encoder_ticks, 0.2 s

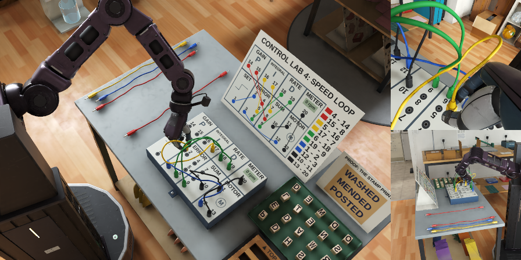R joints -35 127 -104 106 11 42 -45, -136 -505 137, -33 -24 -91, -46 89 -7, 1, tips 14 30 104, 13 50 106, 6 38 53, -8 36 47, -19 35 43. Torso joints 582. Base. Camera -690 -292 1170, 49 -21 -85, -39 -92 1
1652,3497,864,3255,2171,2531,1539,1,14,30,104,13,50,106,6,38,53,-8,36,47,-19,35,43,582,0,0,2048

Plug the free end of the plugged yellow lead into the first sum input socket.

1609,3419,874,3188,2164,2506,1591,0,14,44,99,15,36,101,6,38,54,-8,36,47,-18,35,43,582,0,0,2048
